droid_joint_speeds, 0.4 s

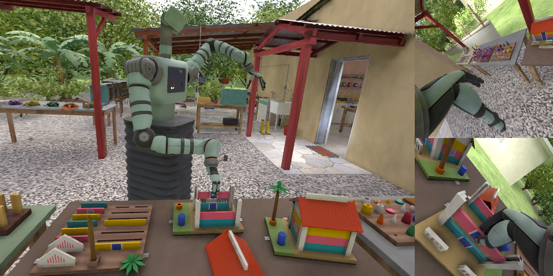R joints 14 21 -32 88 23 -109 125, 421 -259 800, -3 0 -100, 54 -84 -1, 2, tips 12 32 105, 18 47 105, 3 46 105. L joints -12 135 11 115 117 -42 49, 435 354 1231, 0 0 -100, -100 0 0, 81, tips 13 10 103, 18 -89 104, 3 -90 105. Torso joints 367. Base. Camera 679 -1042 1280, -35 90 -27, 92 38 6

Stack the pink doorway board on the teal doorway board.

[0.03, -0.01, -0.09, -0.19, -0.07, 0.19, 0.02, 1.00, 0.000, -0.024, 0.008, 0.001, 0.012, 0.004, -0.003, 0.012, 0.005, 0.01, 0.00, 0.00, 0.00, 0.00, -0.01, 0.00, 0.00, 0.000, 0.000, 0.000, 0.000, 0.000, 0.000, 0.000, 0.000, 0.000, -0.001, 0.000, 0.000, 0.000]
